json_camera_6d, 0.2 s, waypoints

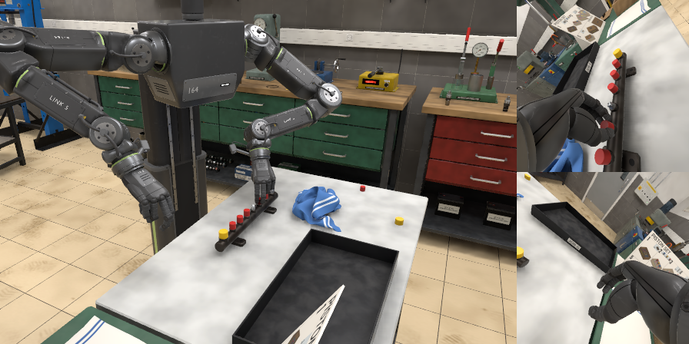R -213 103 836, -1 92 40, 85 22 -48, 31, tips 13 18 105, 20 61 105, 5 61 106, -8 34 55, -18 33 50. L 1 79 1187, -1 92 40, -18 -39 90, 11, tips 13 -27 105, 20 -49 105, 5 -52 106, -9 -35 49, -18 -34 45. Base. Camera 603, 1 -92 -40
{"right": {"position": [-0.213, 0.103, 0.836], "rotation": [0.531, -0.329, 0.781, 0.848, 0.220, -0.483], "gripper": 0.031, "thumb": [0.013, 0.018, 0.105], "index": [0.020, 0.061, 0.105], "middle": [0.005, 0.061, 0.106], "ring": [-0.008, 0.034, 0.055], "little": [-0.018, 0.033, 0.050]}, "left": {"position": [0.001, 0.079, 1.187], "rotation": [-0.983, 0.067, -0.171, -0.183, -0.393, 0.901], "gripper": 0.011, "thumb": [0.013, -0.027, 0.105], "index": [0.020, -0.049, 0.105], "middle": [0.005, -0.052, 0.106], "ring": [-0.009, -0.035, 0.049], "little": [-0.018, -0.034, 0.045]}, "base": [0.000, 0.000, 0.000]}

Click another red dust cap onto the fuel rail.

{"right": {"position": [-0.213, 0.103, 0.836], "rotation": [0.524, -0.329, 0.786, 0.852, 0.211, -0.479], "gripper": 0.031, "thumb": [0.012, 0.018, 0.105], "index": [0.020, 0.060, 0.105], "middle": [0.005, 0.061, 0.106], "ring": [-0.008, 0.034, 0.055], "little": [-0.018, 0.033, 0.049]}, "left": {"position": [0.001, 0.061, 1.179], "rotation": [-0.983, 0.067, -0.172, -0.184, -0.386, 0.904], "gripper": 0.014, "thumb": [0.013, -0.026, 0.105], "index": [0.020, -0.050, 0.105], "middle": [0.005, -0.053, 0.106], "ring": [-0.009, -0.035, 0.048], "little": [-0.018, -0.035, 0.044]}, "base": [0.000, 0.000, -0.001]}
